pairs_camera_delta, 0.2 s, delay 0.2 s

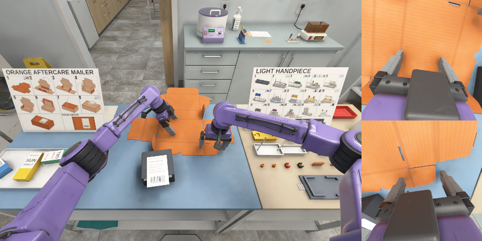R 141 112 703, -7 66 75, 100 7 2, 94. L -37 22 795, 43 61 66, -5 75 -66, 93. Base. Head 0 49. Camera 629, 0 -66 -75

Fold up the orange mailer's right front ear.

R: position x=-3 y=+7 z=+13 rotation rx=-0.2 ry=+0.0 rz=+0.0 | L: position x=+0 y=+9 z=+10 rotation rx=+0.1 ry=-0.2 rz=+0.2 grip=+1 | base forward=+0 left=+0 turn_left=+0.0
